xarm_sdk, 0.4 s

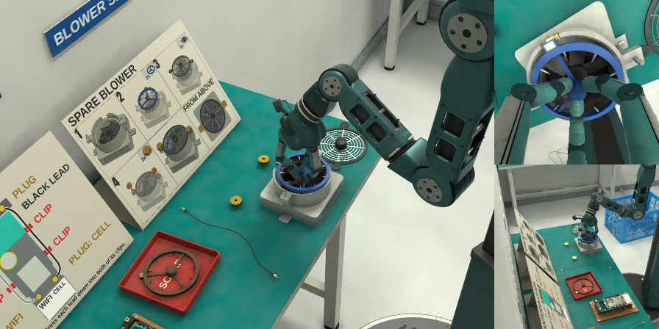R 373 111 87, 0 0 -100, -55 -83 0, 16, tips 0 -15 152, 14 8 152, -15 9 152. Camera -400 712 1076, 61 -36 -70, -57 -82 -7
arm.set_servo_cartesian([372.9, 110.6, 87.1, -179.9, -0.2, -33.4])
arm.set_gripper_position(92)
arm.move_thumb(0.0, -14.5, 151.9)
arm.move_index(14.4, 8.3, 151.6)
arm.move_middle(-15.4, 8.9, 151.7)

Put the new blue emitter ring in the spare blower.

arm.set_servo_cartesian([373.0, 110.7, 83.0, -179.9, -0.2, -33.4])
arm.set_gripper_position(7)
arm.move_thumb(0.0, -2.7, 145.9)
arm.move_index(-0.6, 1.3, 143.6)
arm.move_middle(-0.3, 0.4, 143.4)
